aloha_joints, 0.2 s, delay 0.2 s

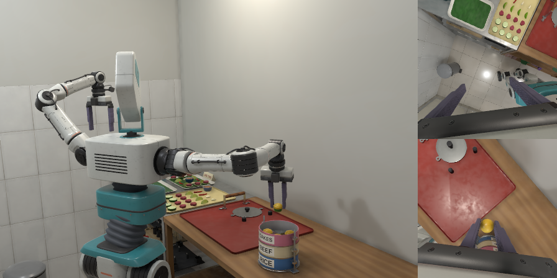R joints 62 105 -62 107 -82 80 -5, 341 -540 996, 16 2 -99, 15 -99 0, 38. L joints 13 139 11 96 142 -105 12, 299 395 1285, 0 0 -100, 0 -100 0, 128. Torso joints 391. Base. Camera -1226 -1109 1568, 86 49 -17, 49 -87 -3
[0.223, 2.418, 0.188, 1.668, 2.480, -1.839, 0.213, 1.00, 1.087, 1.829, -1.078, 1.864, -1.438, 1.399, -0.089, 0.30, 0.391, 0.000, 0.000, 0.000]

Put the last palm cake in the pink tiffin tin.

[0.222, 2.418, 0.188, 1.668, 2.479, -1.838, 0.214, 1.00, 1.174, 2.098, -1.197, 1.901, -1.310, 1.397, -0.405, 0.30, 0.391, 0.000, 0.000, 0.000]
